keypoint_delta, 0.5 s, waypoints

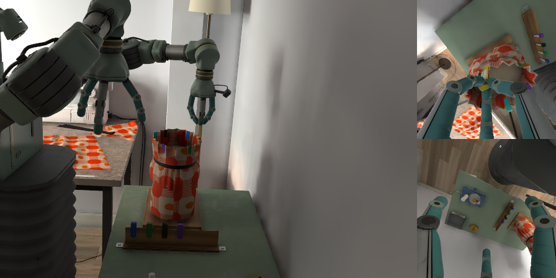R -208 274 978, 0 100 0, 2 0 100, 142, tips 0 -82 147, 71 41 147, -71 41 147. L 5 404 1502, -1 100 2, 7 2 -100, 6, tips 0 9 145, 11 -6 145, -11 -6 145. Base. Camera 751, 2 30 95, 100 -8 0

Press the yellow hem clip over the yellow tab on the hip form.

R500500500 L497538500501501493500501508t500483490i472513479m528513479 B500500500
